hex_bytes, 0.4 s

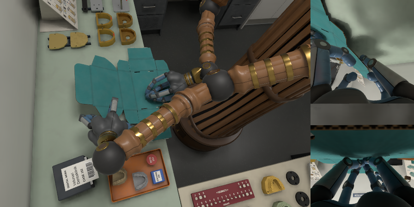R 69 759 378, -84 50 -19, -20 -62 -76, 0, tips 0 0 173, 11 3 179, -1 14 180, -13 1 180. L -105 694 230, -16 76 63, -24 59 -77, 17, tips 0 2 180, 35 0 132, 0 -34 132, -34 0 132. Base. Camera 1624, 11 91 40, 99 -12 0

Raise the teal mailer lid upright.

800800800800800800FFF8008008007F98267EF80080080080080080083E7246FD81885A887EEB8007EF7EA800800800800800800800800800800800800
